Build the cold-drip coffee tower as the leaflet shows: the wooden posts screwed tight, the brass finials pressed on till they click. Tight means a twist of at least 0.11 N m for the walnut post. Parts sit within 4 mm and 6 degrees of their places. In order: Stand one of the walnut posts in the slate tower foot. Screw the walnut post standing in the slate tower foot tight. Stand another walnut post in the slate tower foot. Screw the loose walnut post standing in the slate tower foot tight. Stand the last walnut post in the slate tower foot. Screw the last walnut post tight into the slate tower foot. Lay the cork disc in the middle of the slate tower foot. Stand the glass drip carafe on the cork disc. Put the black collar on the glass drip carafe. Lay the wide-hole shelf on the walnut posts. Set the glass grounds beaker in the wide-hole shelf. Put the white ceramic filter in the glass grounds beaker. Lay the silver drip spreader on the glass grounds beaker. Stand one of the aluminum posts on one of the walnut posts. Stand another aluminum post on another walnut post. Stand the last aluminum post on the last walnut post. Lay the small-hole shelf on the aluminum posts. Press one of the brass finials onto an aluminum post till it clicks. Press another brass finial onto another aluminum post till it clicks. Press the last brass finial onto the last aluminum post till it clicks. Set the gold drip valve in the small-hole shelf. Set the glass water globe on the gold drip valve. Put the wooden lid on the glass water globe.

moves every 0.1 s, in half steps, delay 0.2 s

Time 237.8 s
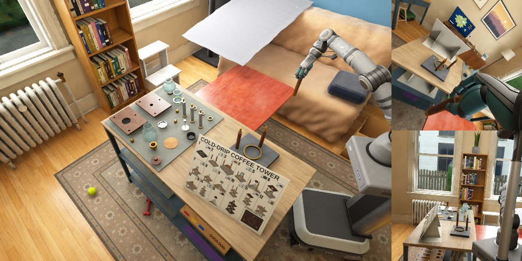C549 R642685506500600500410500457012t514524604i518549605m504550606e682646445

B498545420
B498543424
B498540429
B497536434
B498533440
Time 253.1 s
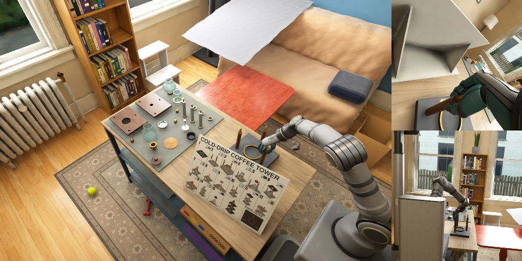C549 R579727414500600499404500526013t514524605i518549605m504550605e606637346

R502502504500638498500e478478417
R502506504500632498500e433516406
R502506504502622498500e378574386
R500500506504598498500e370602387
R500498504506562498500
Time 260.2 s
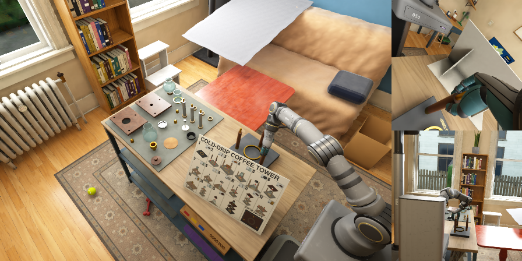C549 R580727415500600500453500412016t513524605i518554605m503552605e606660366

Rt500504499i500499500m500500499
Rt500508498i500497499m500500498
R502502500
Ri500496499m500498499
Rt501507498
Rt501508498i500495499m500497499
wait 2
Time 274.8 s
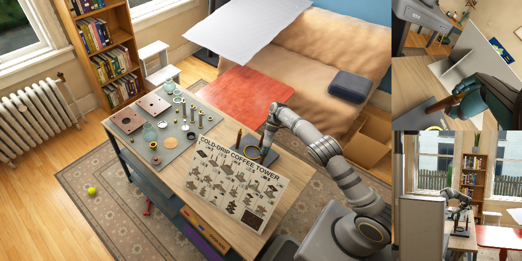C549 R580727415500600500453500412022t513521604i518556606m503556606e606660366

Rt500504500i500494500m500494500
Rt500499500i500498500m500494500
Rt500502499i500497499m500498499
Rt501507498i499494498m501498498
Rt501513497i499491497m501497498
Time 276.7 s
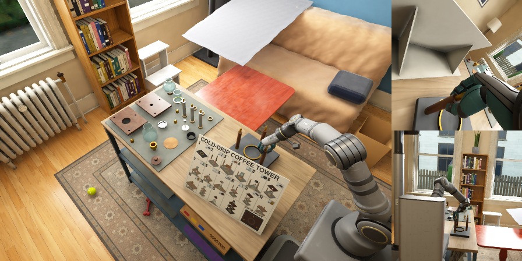C549 R579727415500600500403500522013t513524605i518551606m503548605e607637348

R504504500500648498500e469478406
R504506500500636498500e419520396
R504506502502622498500e368578379
R500500502504594498500
R498498504506558498500
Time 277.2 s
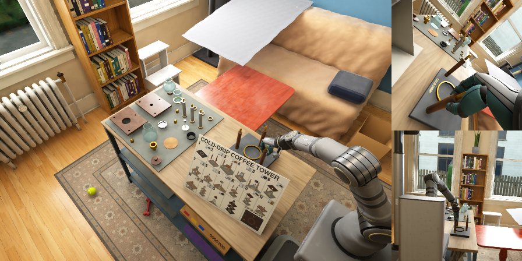C549 R580728415500600497465502594012t513526604i518552606m503549605e598635329

Ri500487495
hold
hold
R500500502
Rt501510497i499493497m500498499
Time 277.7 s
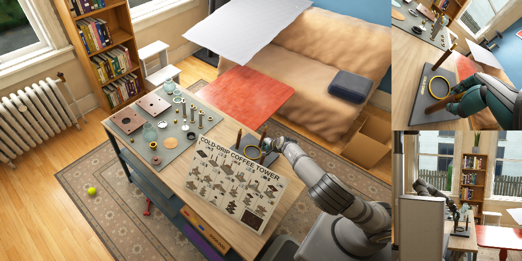C549 R580728415500600500490500600012t512525605i519551606m503548605e587645320

Rt500503500i499498500m500499500
Rt500499500i500501500m500501500
Rt500499500i500501500m500502500
Rt500499500i500502500m500503500
Rt500498500i500503500m500503500
Rt501495500i500507500m500508500
Rt501493500i500508500m500510500
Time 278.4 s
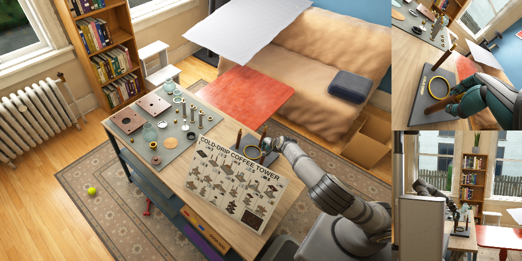C549 R580727415500600500490500599017t512522605i519553606m503551605e587645320

Rt501496500i499506500
Rt500499499
hold
Rt500501500
hold
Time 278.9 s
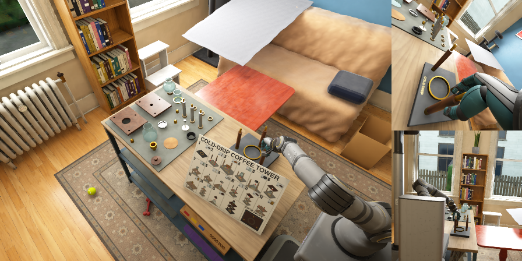C549 R580727415500600500490500599031t513517605i518561606m503561605e587645320

R502502500
R502502500500492500500
R502506500498462500500e558442545
R502508500498430500500e614406588
R502502502498400502500e635408607
R500494504502382502500
R498492504504372502500
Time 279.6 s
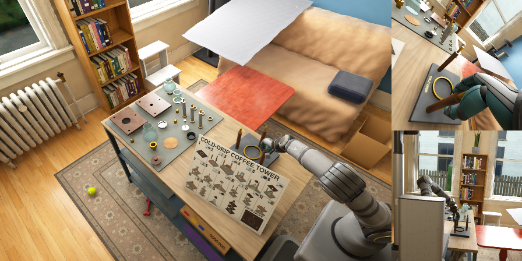C549 R580729414501600498462502593031t513518605i518561606m503561605e599635330

R496496504504368502500
R498500502500366502500
R500502500498366502500
R502504498498366502500
R504506496498368502500
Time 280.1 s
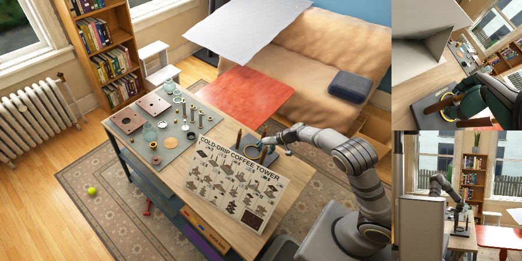C549 R579727415501600501404501529031t513518605i518561606m503561605e607636346

R504506496496368500500
R504506498496368500500
R504504498498368500500
R504504498498368500500
R504504498498396500500
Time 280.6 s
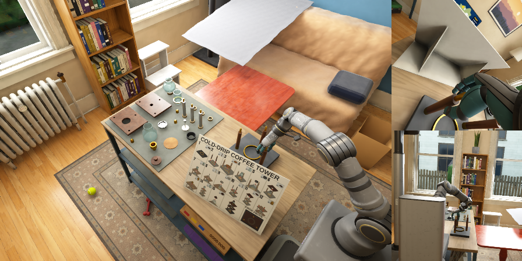C549 R579727415500600500418500442031t513518605i518561606m503561605e606651361

hold
hold
R500502500500492500500
hold
hold
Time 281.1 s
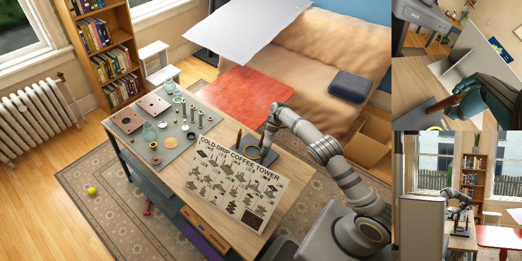C549 R580727414500600500452500412031t513518605i518561606m503561605e606660366

R500502500
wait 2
Rt500505500i500494500m500496500
Rt500506500i500493500m500495500
Rt500506500i500493500m500495500
Rt500505500i500493500m500495500
Rt500505500i500493500m500495500
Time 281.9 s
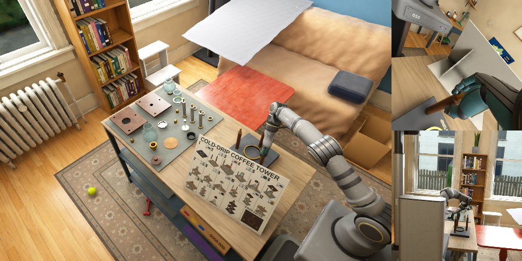C549 R580727414500600500453500412022t513522605i518556606m503558605e606660366

Rt500500499m500495500
Ri500498499m500495500
Rm500495500
Rt500501500m500495500
Rt500502500i499495499m500499500
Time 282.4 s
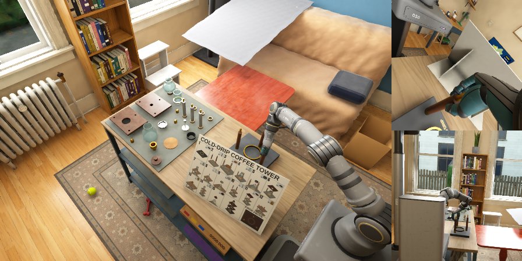C549 R580727414500600500453500412016t513523604i518552606m503551605e606660366

Rt501508499i499492498m500499499
Rt501511497i499490497m501498498
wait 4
R500502502500514500500m500497499
R500502502500556500500i500490497
R500502502500602500500m500496498
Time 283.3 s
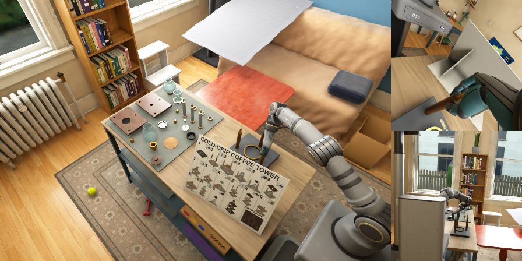C549 R580727414500600500452500412013t513524604i518551606m504550605e606660366

R500502502500636500500t501511497i499489496
R500502502500650500500t501512497i498488496m500496498
R500500502500654500500
R500500502500654500500t501513496i499489496
R502502502500654500500m500498499
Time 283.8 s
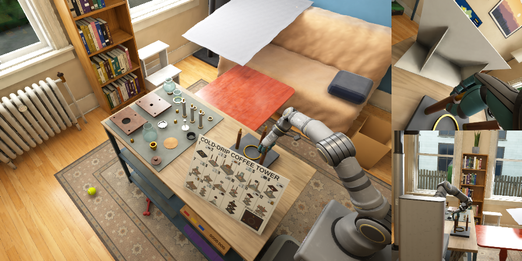C549 R579727415500600500403500476013t513524604i518550606m503548605e607644356

R502502502500654500500
R504502502500654498500
R504502500500650498500
R504506500500638498500e437506403
R504506502500626498500t504513496e378564384
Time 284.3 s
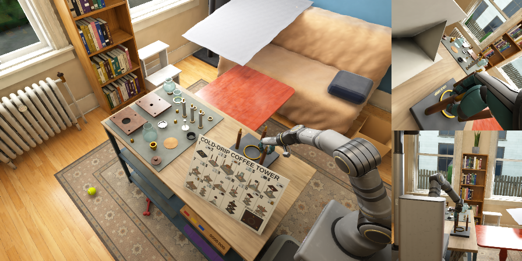C549 R580727415500600499432501573013t511524604i519550606m503549605e607632338

R502502502504600498500e358602381
R498498502506564498500
hold
R498498504
hold
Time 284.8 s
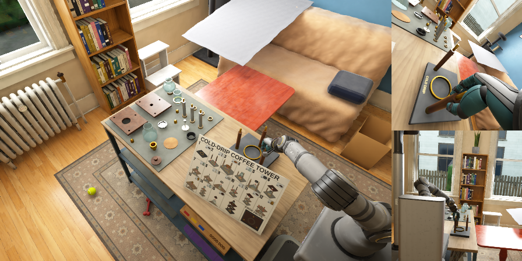C549 R580728415499600500489500599012t512525604i519551606m503549605e588644321

hold
Rt502510498i498490497
Rt501504499i499497499m500499500
Rt500500499i500501500m500501500
Rt501500500i501502500m500502500
Rt500499500i501502500m500502500
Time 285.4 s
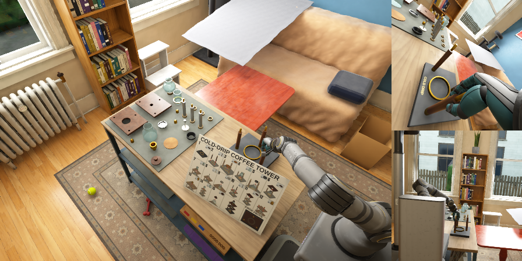C549 R580727415500600500489500599015t512523604i518551606m503549605e587645320

Rt500499500i500503500m500503500
Rt500496500i500506500m500506500
Rt501493500i499509499m500509500
Rt501494500m500508500
Rt501498500
Rt500501500i499501500
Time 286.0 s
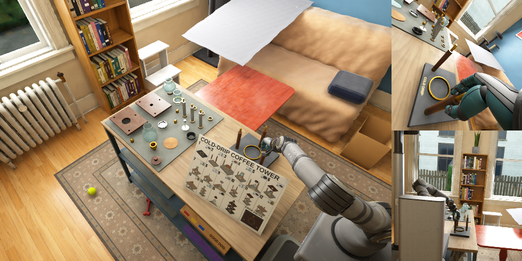C549 R580727415500600500489500599028t512518604i519559606m503558605e587645320

R502502500
R502502500498496500500
R502506500498470500500
R502508500498438500500e600412579
R502506502498406500500e633404605
R500496504502386502500
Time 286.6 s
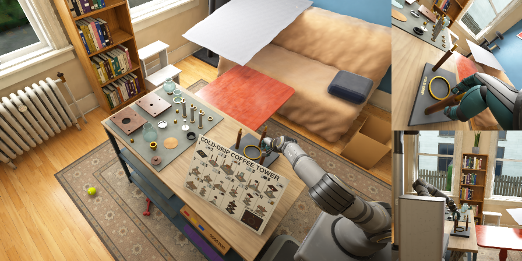C549 R580728415500600499482501598031t513517604i517561605m503561605e592640324

R498492504504374502500
R498494504504368504500
R498498502502366504500
R500502500498366502500
R502504498498366502500
